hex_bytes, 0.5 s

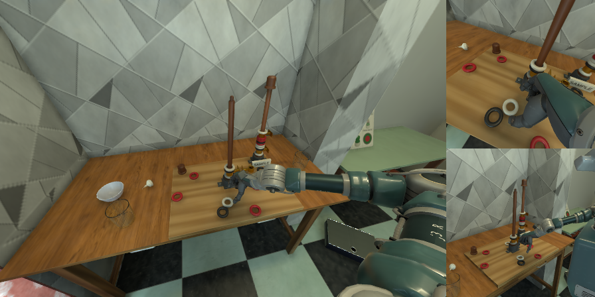R 38 517 403, -42 90 -10, -24 0 97, 45, tips 15 6 125, 15 87 126, 7 44 74, -10 40 66, -21 39 60. Base. Head -25 35. Camera 610, 0 58 81, 100 0 0

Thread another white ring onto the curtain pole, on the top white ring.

7EE7FB9E98BE7C9667887800800800800800800800800800800800800800800800800800800800800
